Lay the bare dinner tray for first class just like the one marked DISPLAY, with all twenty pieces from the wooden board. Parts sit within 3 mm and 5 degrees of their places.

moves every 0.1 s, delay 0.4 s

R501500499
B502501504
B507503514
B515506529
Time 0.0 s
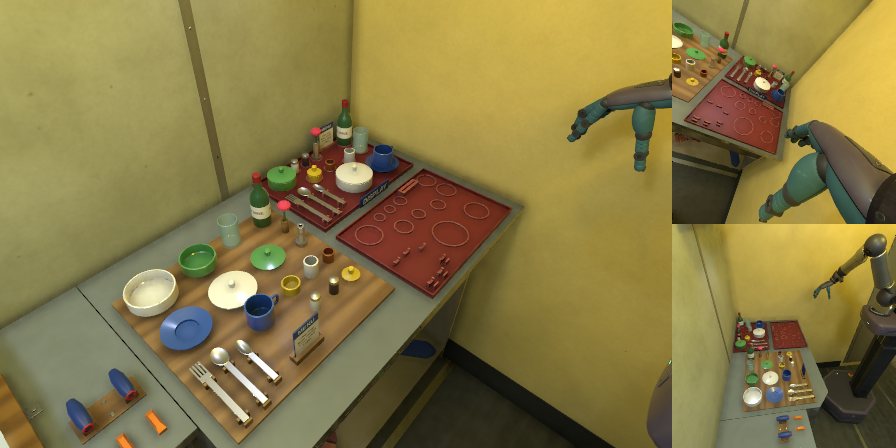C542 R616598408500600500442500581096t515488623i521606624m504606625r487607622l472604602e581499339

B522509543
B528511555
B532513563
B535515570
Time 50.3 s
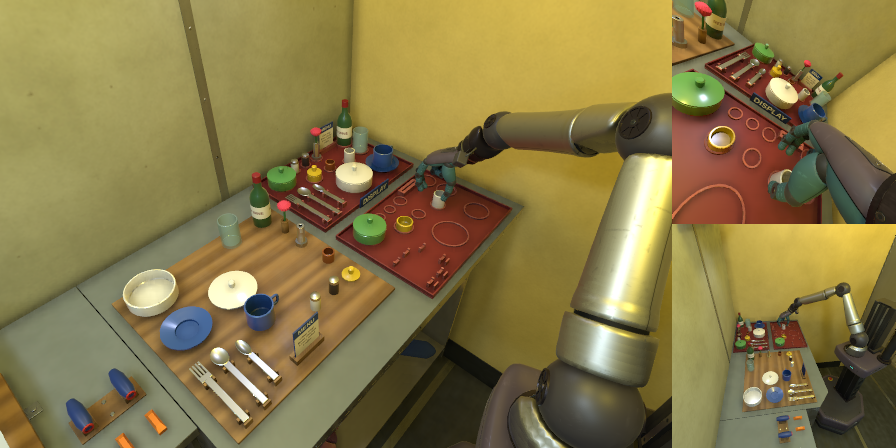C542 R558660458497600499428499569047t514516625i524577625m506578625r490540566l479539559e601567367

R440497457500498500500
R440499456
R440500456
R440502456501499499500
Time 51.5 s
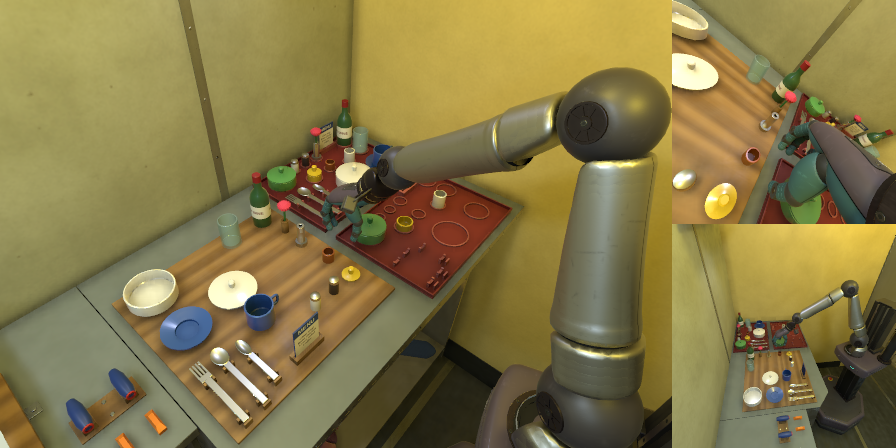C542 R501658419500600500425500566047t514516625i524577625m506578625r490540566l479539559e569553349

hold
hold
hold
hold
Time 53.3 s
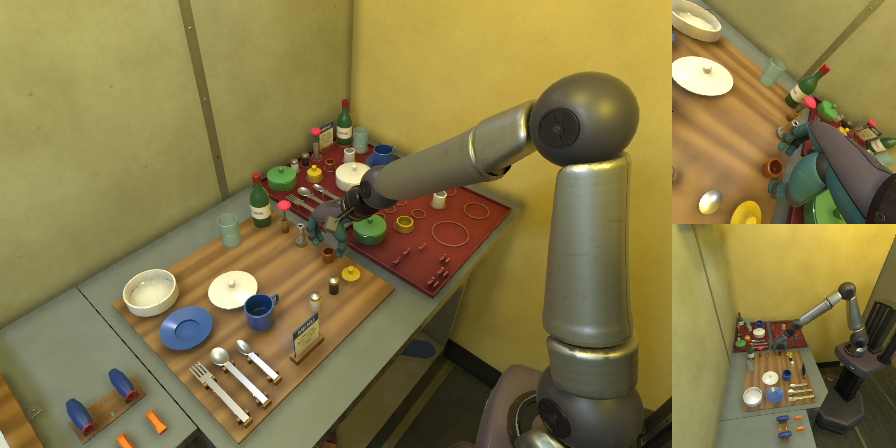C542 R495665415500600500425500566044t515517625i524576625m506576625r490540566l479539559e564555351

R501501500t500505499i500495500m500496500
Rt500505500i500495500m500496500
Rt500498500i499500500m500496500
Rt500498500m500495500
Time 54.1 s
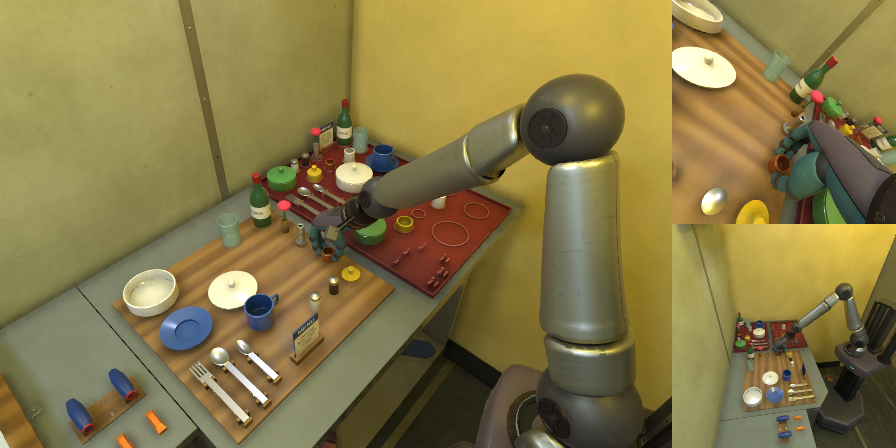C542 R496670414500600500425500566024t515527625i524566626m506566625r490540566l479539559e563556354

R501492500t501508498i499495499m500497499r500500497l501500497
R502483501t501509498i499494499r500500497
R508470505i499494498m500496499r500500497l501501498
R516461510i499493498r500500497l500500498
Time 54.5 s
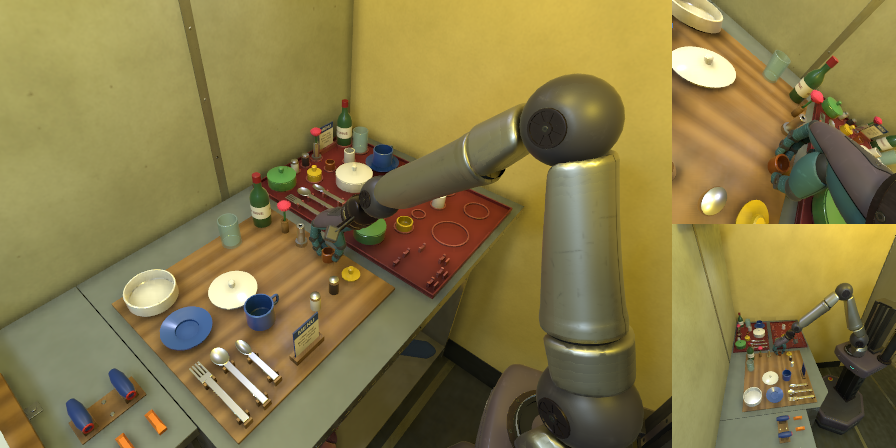C542 R496670415500600500425500566022t515528624i524565626m506565625r490540565l479539558e563556354

R530460520t501509498r500500497l500500498
R544465529500501500500t501510498l500500498
R554474538r499501498l500501498
R560483541500502500500
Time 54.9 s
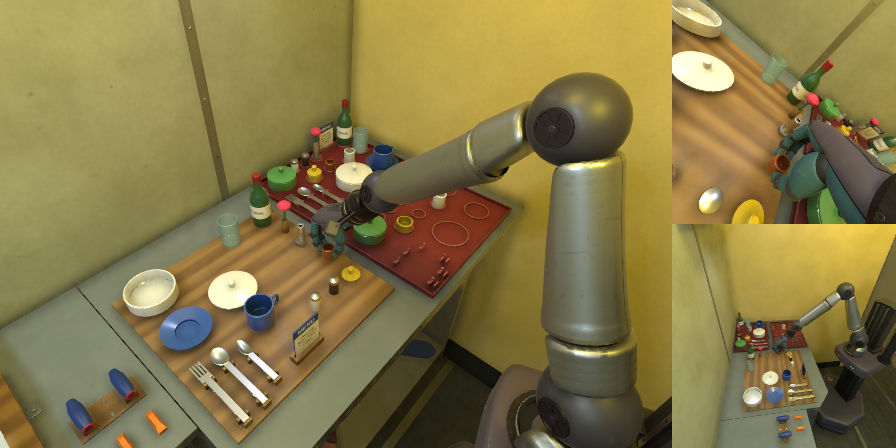C542 R496666415500600500425500566021t515529624i524565626m506565625r490540561l479540555e564555352

R562490543t502511497r500501499l500501499
R563496543r500502499l500501499
R564501544500501500500
R564505544500502500500i499493498m500496498
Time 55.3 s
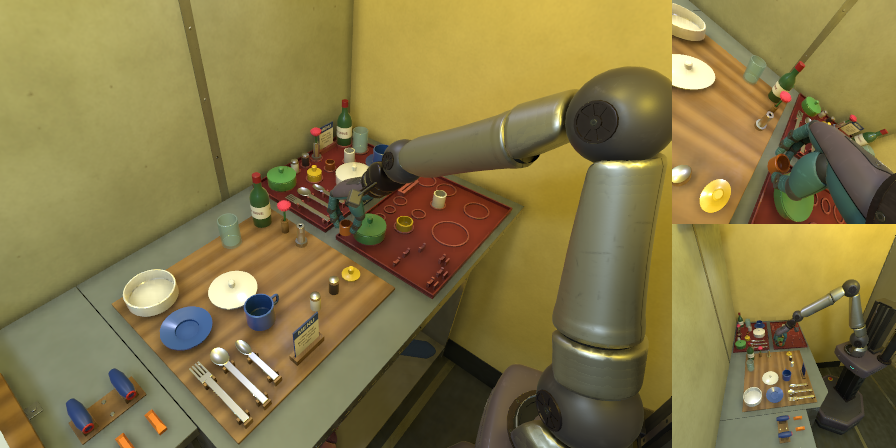C542 R508654423500600500425500567021t515528624i524565626m506564625r490540558l479540552e574552349

R563511543t501511497r500501499
R560518540500502500500
R550528533
R538535525
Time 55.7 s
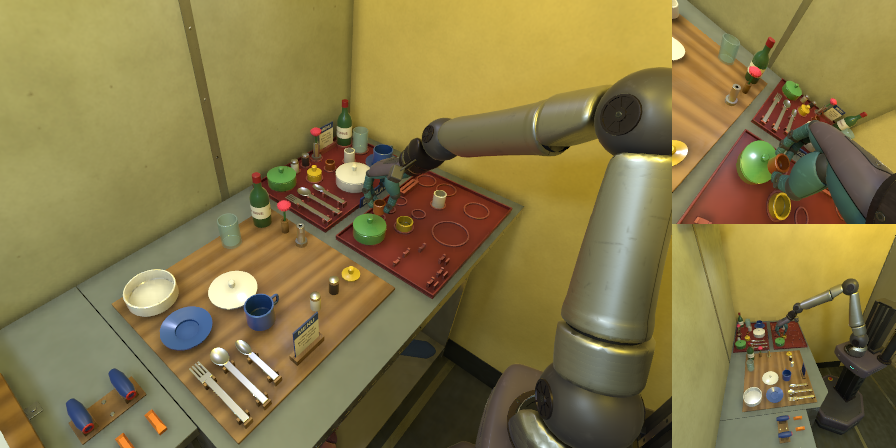C542 R530652439500600500426500568021t515529624i524565626m506564625r490542556l478542551e586556356

R523535515t502512497i498492498
R512529508
R505518503
hold
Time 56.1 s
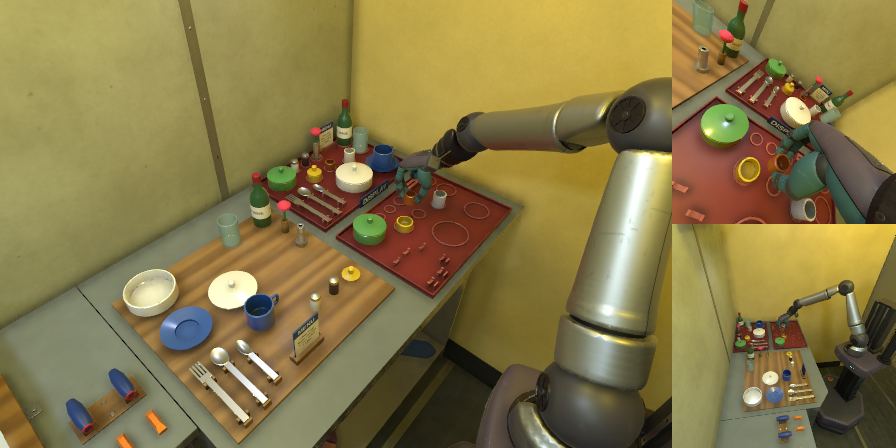C542 R546657451500600500428500569021t515529624i524565626m506564625r490543556l478542551e593561362

hold
hold
hold
hold
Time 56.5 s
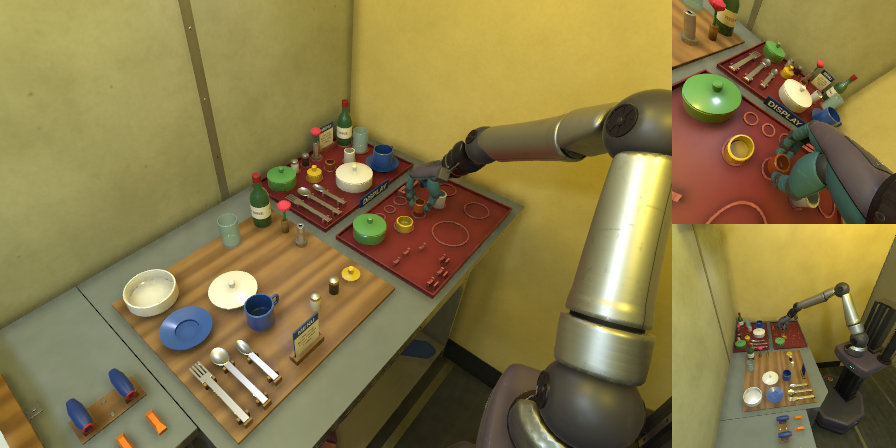C542 R552667455500600500428500569021t515529624i524565626m506564625r490543556l478542551e597567368

hold
hold
R499499498
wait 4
R501499499498500502500
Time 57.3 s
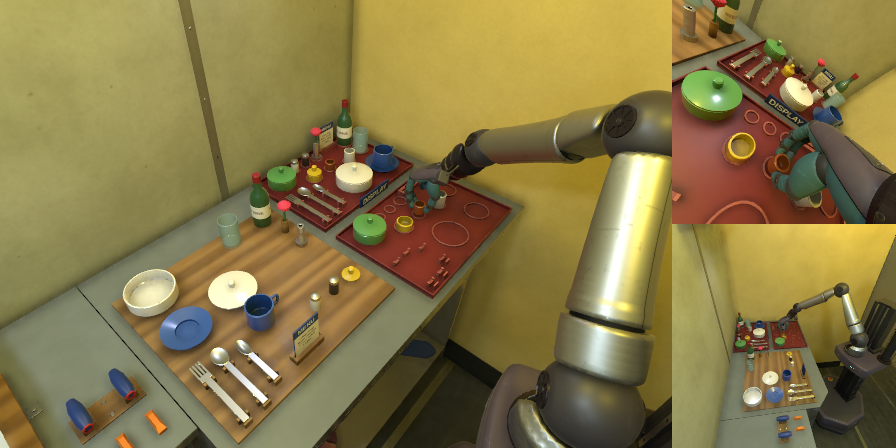C542 R552668455500600500428500569021t515529624i524565626m506564625r490543556l478542551e597567369

R502499500497500503500
R502500500497500503500
R501502499
R501504499
R501505499
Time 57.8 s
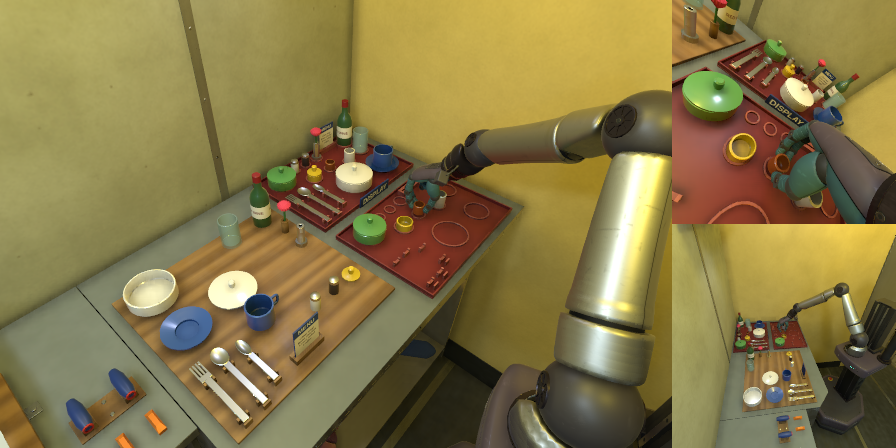C542 R552668455500600499428500569021t515529624i524565626m506564625r490543556l478542551e597567369

R501505499
R500505499
hold
hold
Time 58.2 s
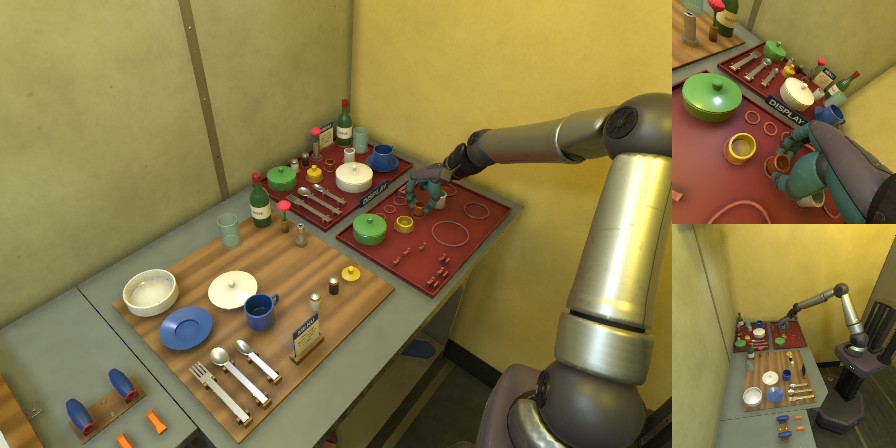C542 R552669455497600497428500569021t515529624i524565626m506564625r490543556l478542551e599569370

hold
hold
Rt501506499i500496499m500498500
Rt501500500i500499500m500499500
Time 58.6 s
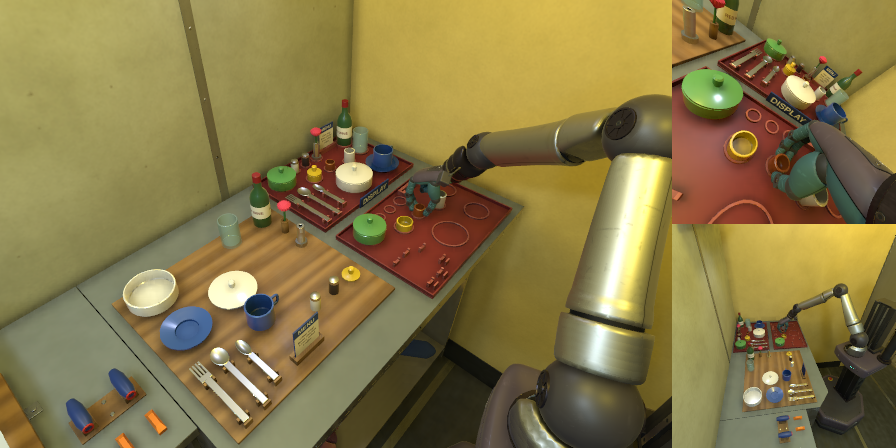C542 R552671455497600497428500569021t515529624i524565626m506564625r490543556l478542551e599570371

Rt500498500i500502500m500502500
Rt500496500i500504500m500504500
Rt500492500i500510500m500510500r500499502l500499501
Ri500508500r500497503l501497503
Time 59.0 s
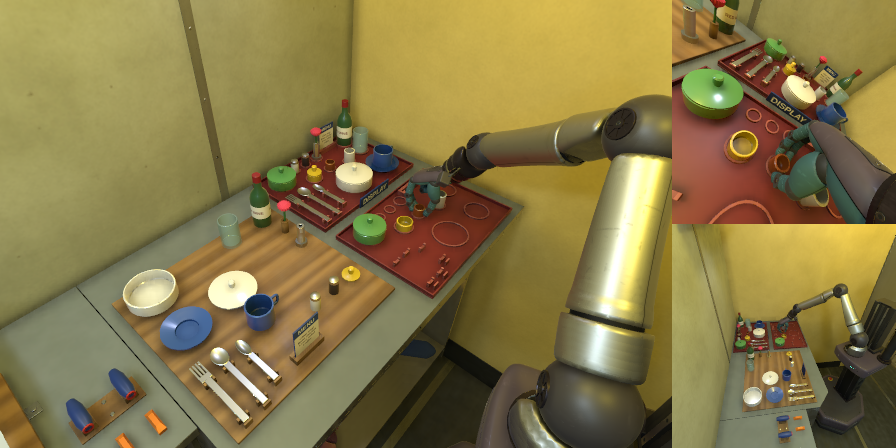C542 R552671455497600497428500569022t515528624i524565626m506564625r490543556l478542551e599570371

Ri500504500r500498506l500498505
Rr500499504
Rl500500502
Rr500500502l500501503
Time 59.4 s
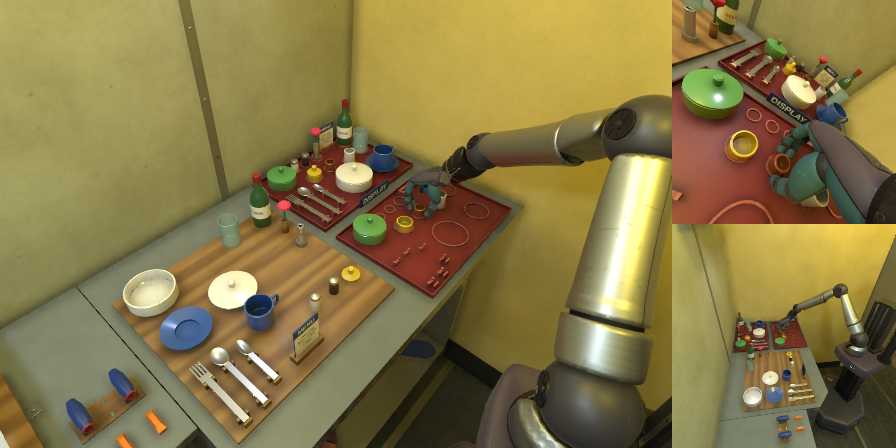C542 R552671455497600497428500569035t515522625i524573626m506571625r490542557l478541551e599570371

R500495499
R499489498r500500502l501500502
R495481494r500500502l501500501
R489473486r500500502
R479470474r500500502l500499501
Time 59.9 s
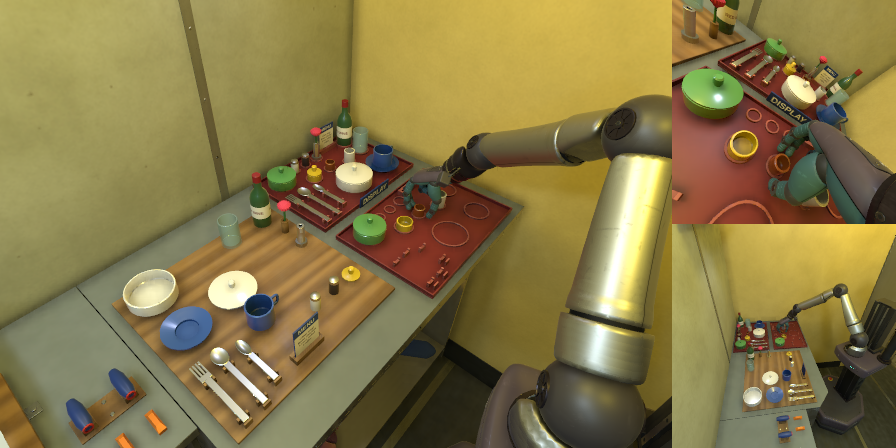C542 R552671455497600497428500569041t515519625i524574626m506575625r490540562l478539556e599570371

R469472462500499499500
R461478453
R456484447501499499500
R454489445
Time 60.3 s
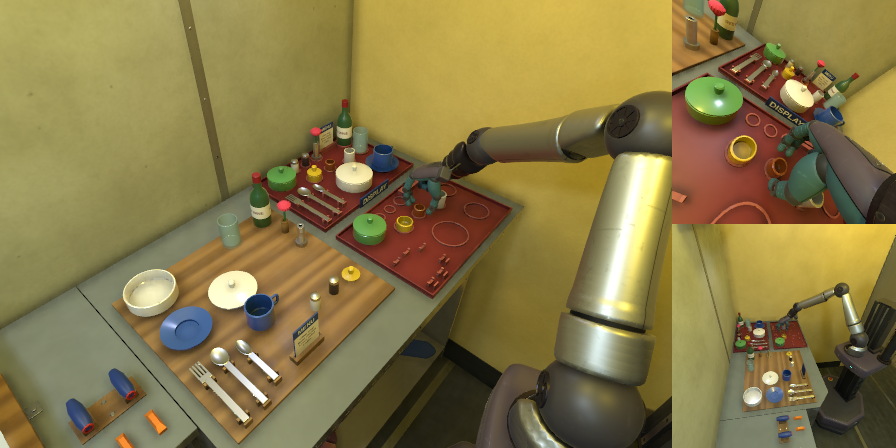C542 R551666453497600497428500569041t515519625i524574626m506575625r490540565l479540559e598567368

R453493444
R453495443501499500500
R453497443
R453498443
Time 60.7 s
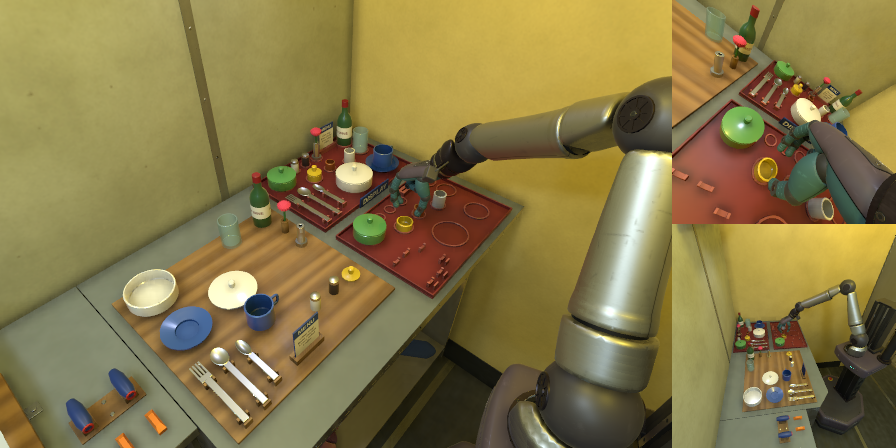C542 R540659440498600497427501569041t515519625i524574626m506575625r490540566l478539560e592558358

R453499444500499499500
R453499444500498499500
R454500444
R454501444501499500500
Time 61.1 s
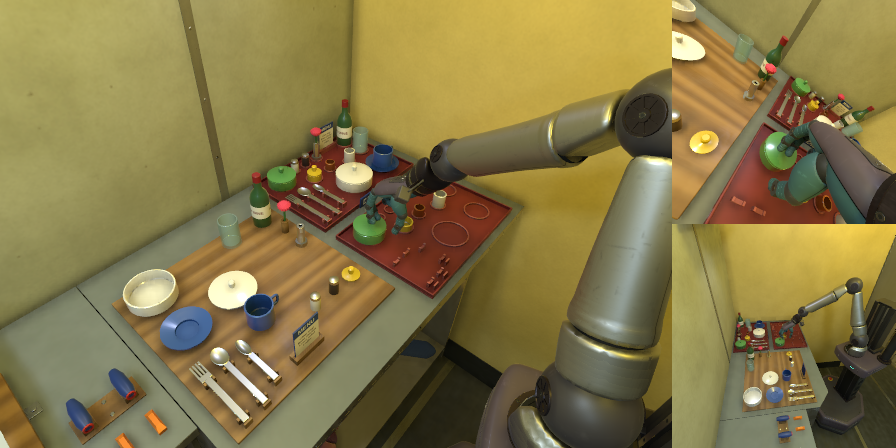C542 R523657420498600499427500568041t515519625i524574626m506575625r490540566l478539560e582550345

R454502445501499500500
R456503448501499500500
R461504453
R468505462501499500500
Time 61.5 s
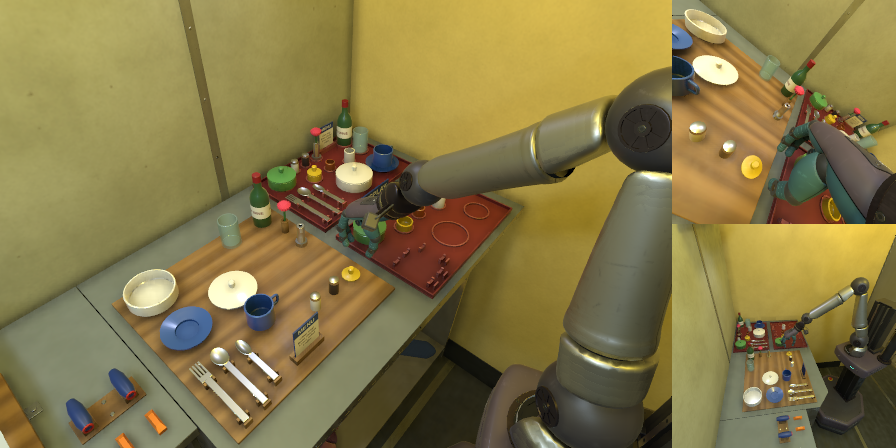C542 R510657405499600499426501567041t515519625i524574626m506575625r490540566l478539560e576548338

R478507472
R487507483
R494505491
hold
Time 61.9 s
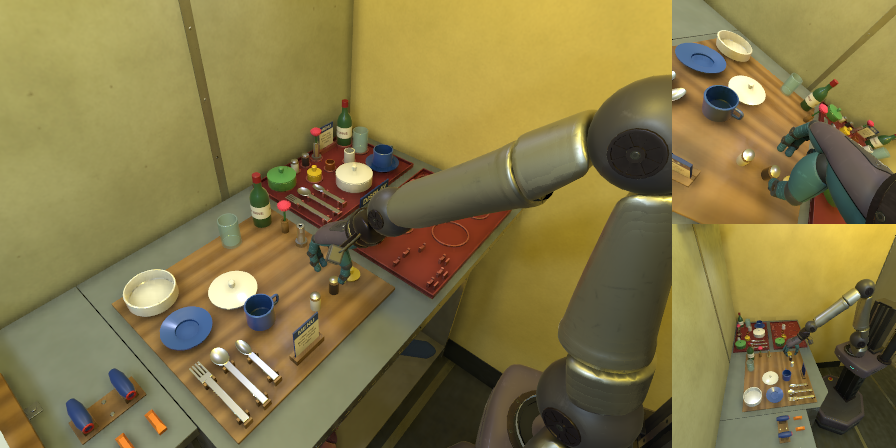C542 R496658388500600500425500567041t515519625i524574626m506575625r490540566l478539560e566547329

hold
hold
hold
hold
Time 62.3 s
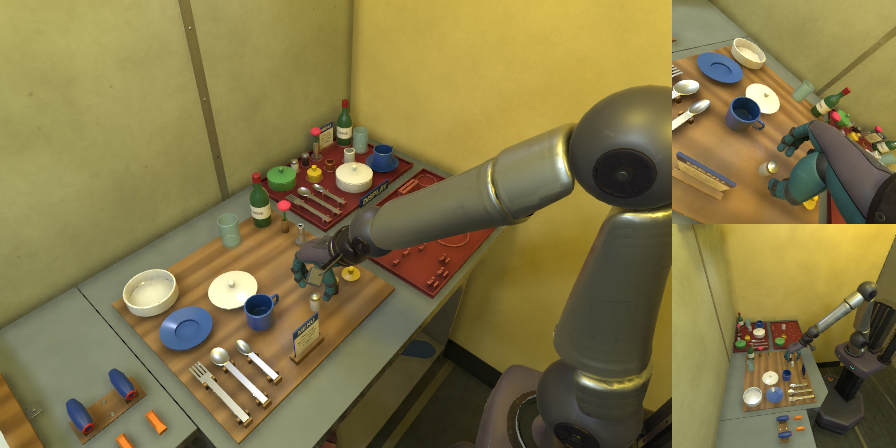C542 R490660381500600500425500566041t515519625i524574626m506575625r490540566l478539560e561547325

hold
R501500501
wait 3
R501508500t500506500i500493500m500496501
R501516501
R501520501i500493500m500495500
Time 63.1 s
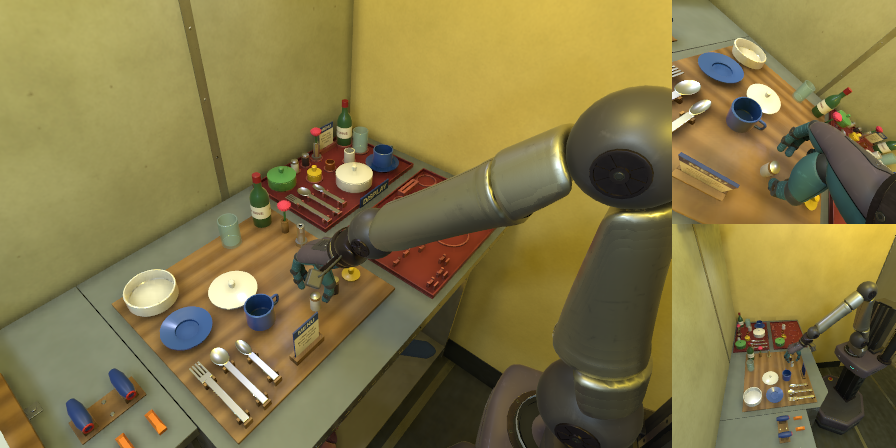C542 R490660381500600500425500566041t515519625i524574626m506575625r490540566l478539560e561547325

R501519500t499505500i500493500m500494500
Rt499504500i500493500m500494500
R502507499t500505500i500493500m500494500
R502502500t500505500i500493500m500494500
Rt500502500i500497500m500494500
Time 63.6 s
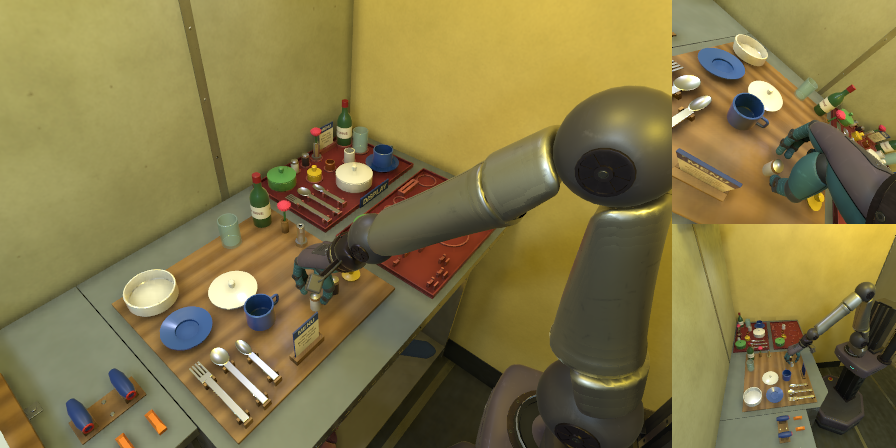C542 R490664381500600500425500566030t516524625i524567626m506571626r490540566l478539560e558548327

Rt500499500i499498499m500494500
Rm500494500
Rt501508498i499494498m500498498
Rt501514497i499492498m500498498r500500497l501501498
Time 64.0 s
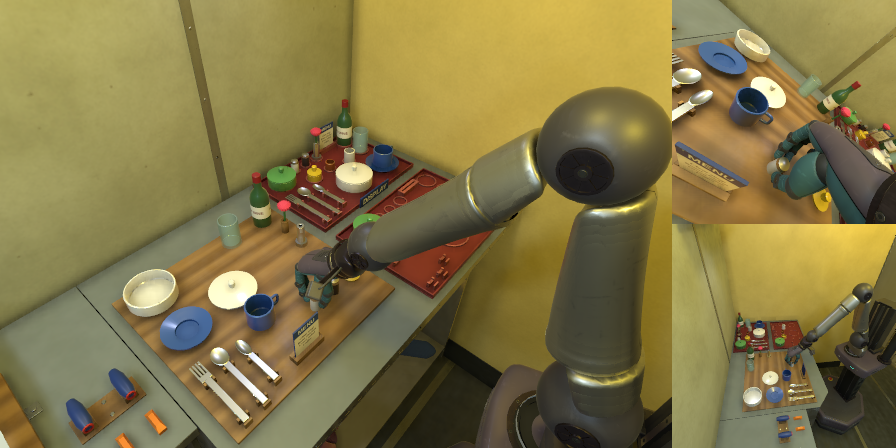C542 R490667381500600500425500566018t515529625i525560627m506563626r490540566l478539560e556549328

Rt501514497
R501498500r500500497l501500497
R501493500m500496498r500500497l500500498
R501485501l500500498
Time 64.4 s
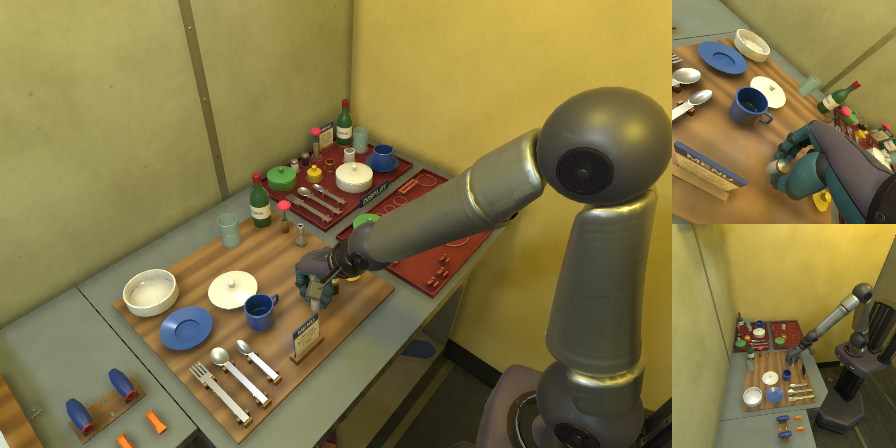C542 R490667381500600500425500566016t515528625i524558626m506559626r490540566l479539559e556549329

R503472505t502511497r500500497l500500498
R506462511e531493494
R514457523m499496498r500500497l500501498
R521457536
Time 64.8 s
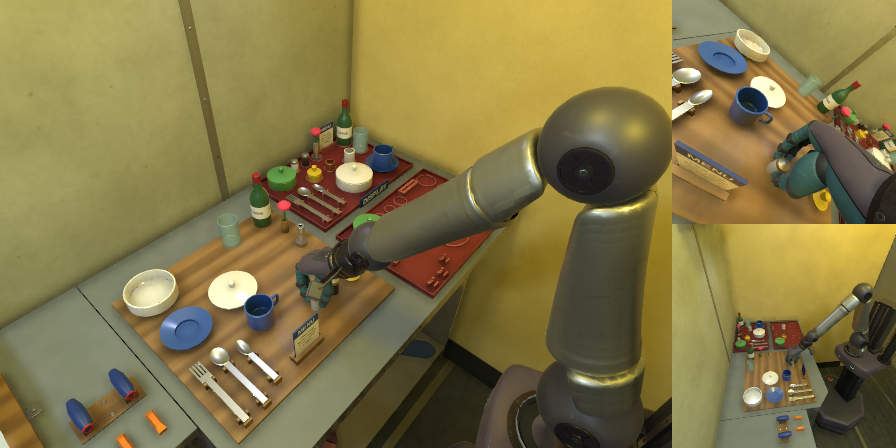C542 R490667381500600500425500566015t514530625i525559626m507560626r490540562l479539556e557549328

R527463548500501500500r499501498l500501498
R530471555
R532479559
R534485561500501500500r500501499l500501499
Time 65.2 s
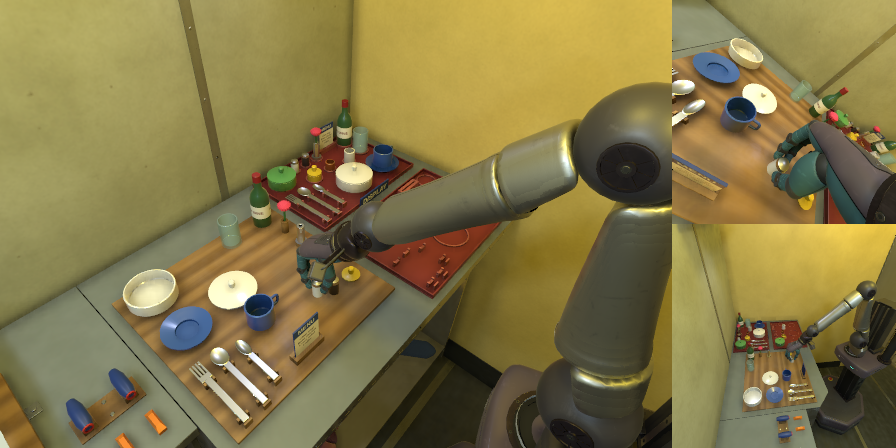C542 R491657384500600500425500566015t515529625i525559626m507559625r491540559l479540554e565547327

R535490562
R536493563500501500500
R536497563r500502499
R535500563500501500500
